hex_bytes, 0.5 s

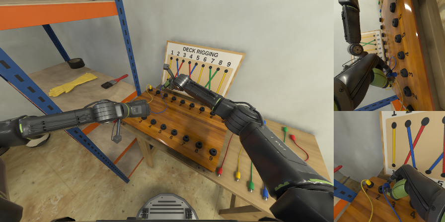R -25 417 620, -66 70 27, 40 2 92, 4, tips 15 34 124, 16 59 125, 7 45 62, -10 43 56, -22 42 51. L -121 418 401, -10 68 72, -99 0 -13, 4, tips 16 -33 125, 16 -58 126, 7 -45 63, -10 -43 56, -22 -42 50. Base. Head 0 46. Camera 526, 0 72 69, 100 0 0

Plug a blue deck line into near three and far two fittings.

8218118417F981E7F6FFF80080080080080080080080080080080080080080080081281581E80B8027F4FFF800800800800800800800800800800800800800800800800800800800800
